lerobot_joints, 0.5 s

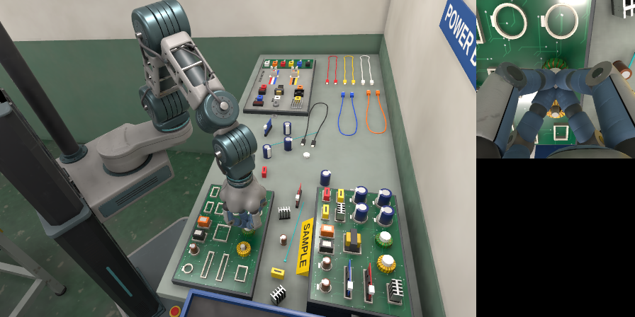R joints 21 73 22 115 0 43 6, 187 -412 874, 0 0 -100, -18 -98 0, 5, tips 0 -12 157, 12 0 157, 0 12 157, -12 0 157. Torso joints 582. Base. Camera -80 -801 1531, 42 60 -68, 75 -65 -12
{"j1.pos": 21.3, "j2.pos": 73.4, "j3.pos": 22.3, "j4.pos": 115.1, "j5.pos": -0.2, "j6.pos": 42.6, "j7.pos": 5.9, "grip.pos": 3, "thumb_x.pos": 0.0, "thumb_y.pos": -12.0, "thumb_z.pos": 157.2, "index_x.pos": 12.2, "index_y.pos": 0.0, "index_z.pos": 156.7, "middle_x.pos": 0.0, "middle_y.pos": 12.3, "middle_z.pos": 156.9, "ring_x.pos": -11.8, "ring_y.pos": 0.0, "ring_z.pos": 157.1, "t1.pos": 581.6, "forward.pos": 0.0, "left.pos": 0.0, "turn_left.pos": 0.0}

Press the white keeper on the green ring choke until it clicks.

{"j1.pos": 21.4, "j2.pos": 73.2, "j3.pos": 24.4, "j4.pos": 115.3, "j5.pos": -0.2, "j6.pos": 40.4, "j7.pos": 5.8, "grip.pos": 0, "thumb_x.pos": 0.0, "thumb_y.pos": -7.5, "thumb_z.pos": 154.9, "index_x.pos": 5.4, "index_y.pos": 0.0, "index_z.pos": 153.5, "middle_x.pos": 0.0, "middle_y.pos": 5.1, "middle_z.pos": 153.4, "ring_x.pos": -4.8, "ring_y.pos": 0.0, "ring_z.pos": 153.5, "t1.pos": 581.4, "forward.pos": 0.0, "left.pos": 0.0, "turn_left.pos": 0.0}
